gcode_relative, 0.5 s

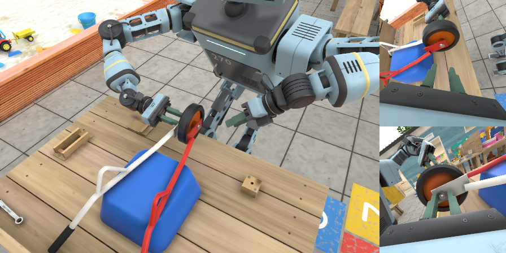R 475 29 133, -17 99 -1, 96 16 -24, 24. L 433 208 196, 30 -64 -70, -84 17 -51, 30. Base. Camera 972 479 758, -55 -45 -70, -63 77 0

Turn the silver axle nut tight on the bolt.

T1 G91 G1 X4.4 Y-39.3 Z15.4 A-8.5 B-7.0 C-3.4 S24.3
